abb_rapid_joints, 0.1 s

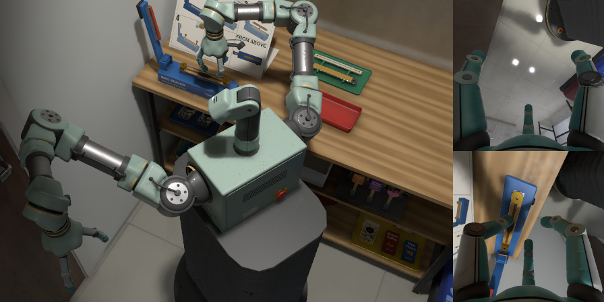R joints 112 41 -99 103 -109 112 96, 480 -202 954, 0 0 -100, -33 95 0, 51, tips 0 -37 147, 27 16 147, -27 16 147. L joints 116 31 45 124 10 125 58, 47 504 1051, 0 0 -100, 0 -100 0, 142, tips 0 82 147, 71 -41 147, -71 -41 147. Torso joints 243. Camera -587 496 2187, 49 -34 -80, -57 -82 1
T_ROB_R: MoveAbsJ [112.0,40.6,-99.0,102.7,-109.0,111.7,95.6], vmax, fine, tool0;
T_ROB_R: g_MoveTo 51.0;
T_ROB_R: Set_thumb [0.0,-37.4,146.8];
T_ROB_R: Set_index [27.4,15.9,146.9];
T_ROB_R: Set_middle [-27.3,15.7,146.9];
T_ROB_L: MoveAbsJ [116.1,31.0,44.8,124.4,9.7,125.3,58.1], vmax, fine, tool0;
T_ROB_L: g_MoveTo 142.1;
T_ROB_L: Set_thumb [0.0,82.0,146.6];
T_ROB_L: Set_index [71.1,-41.0,146.5];
T_ROB_L: Set_middle [-71.1,-41.0,146.5];
Set_torso [242.7];

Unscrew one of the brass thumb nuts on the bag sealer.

T_ROB_R: MoveAbsJ [111.2,45.7,-101.1,103.7,-110.3,110.3,89.5], vmax, fine, tool0;
T_ROB_R: g_MoveTo 29.5;
T_ROB_R: Set_thumb [0.0,-26.4,143.8];
T_ROB_R: Set_index [11.4,6.9,140.9];
T_ROB_R: Set_middle [-11.3,6.7,140.9];
